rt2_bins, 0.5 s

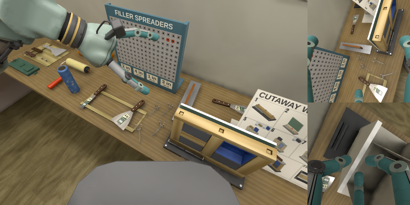R 433 -701 250, -11 -18 -98, -87 50 0, 29, tips 0 -23 146, 18 11 146, -19 11 146. L 423 37 441, 22 -71 -67, -97 -20 -10, 142, tips 0 82 147, 71 -41 147, -71 -41 147. Base. Head 0 52. Camera 102 -2 691, 62 0 -79, 0 -100 0

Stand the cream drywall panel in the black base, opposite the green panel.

0 127 126 117 128 128 128 195 128 128 128 128 128 128 128 128 128 128 128 128 128 128 128 0 128 128 128 128 128 128 128 128 128 128 128 128 128 128
